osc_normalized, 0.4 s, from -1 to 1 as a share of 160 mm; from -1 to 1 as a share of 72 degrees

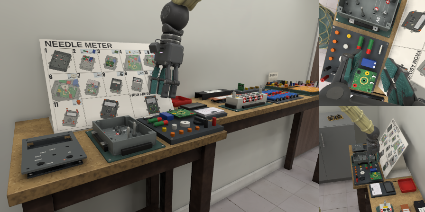R 671 -288 97, 5 16 -99, 96 -29 0, 57. Camera 268 216 219, 61 -75 -26, -77 -64 2

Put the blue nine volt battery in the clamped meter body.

[-0.001, 0.002, -0.237, 0.000, 0.000, 0.000, -0.01]
